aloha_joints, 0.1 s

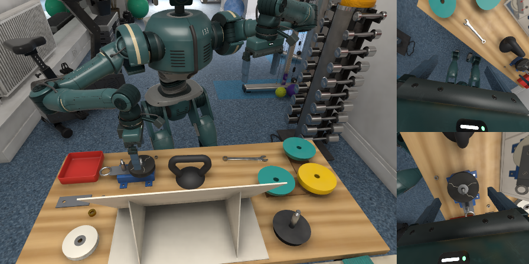R joints 41 72 -38 125 -99 101 -21, 355 -320 111, 1 1 -100, 92 -40 1, 110. L joints 110 31 -81 101 -68 106 -106, 404 103 311, 0 0 -100, 0 -100 0, 110. Torso joints 378. Base. Camera 935 -423 655, -68 38 -63, 49 87 0
[1.927, 0.549, -1.408, 1.761, -1.194, 1.843, -1.850, 1.00, 0.718, 1.249, -0.658, 2.182, -1.723, 1.767, -0.360, 1.00, 0.378, 0.000, 0.000, 0.000]

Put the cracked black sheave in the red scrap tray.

[1.927, 0.549, -1.408, 1.761, -1.194, 1.843, -1.850, 1.00, 0.714, 1.250, -0.660, 2.181, -1.726, 1.761, -0.362, 1.00, 0.378, 0.000, 0.000, 0.000]
